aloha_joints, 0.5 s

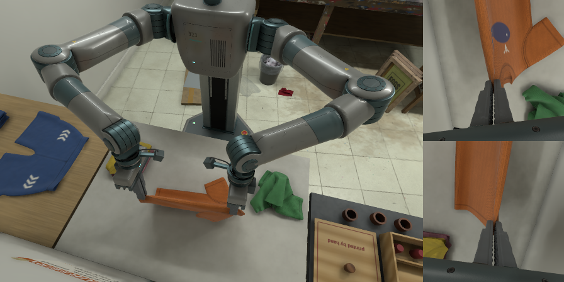R joints 102 22 -100 88 -92 78 -28, 715 -74 166, 26 2 -97, 96 8 26, 4. L joints 106 39 -105 99 -92 77 -26, 689 229 166, 25 2 -97, -96 -8 -25, 4. Torso joints 648. Base. Camera 878 220 875, -50 -15 -85, -25 97 -2
[1.843, 0.689, -1.825, 1.727, -1.612, 1.345, -0.447, 0.03, 1.776, 0.386, -1.741, 1.544, -1.613, 1.358, -0.488, 0.03, 0.648, 0.000, 0.000, 0.000]

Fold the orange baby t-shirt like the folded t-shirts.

[1.933, 0.736, -1.813, 1.840, -1.709, 1.391, -0.267, 0.00, 1.839, 0.372, -1.720, 1.533, -1.663, 1.296, -0.571, 0.04, 0.648, 0.000, 0.000, 0.000]
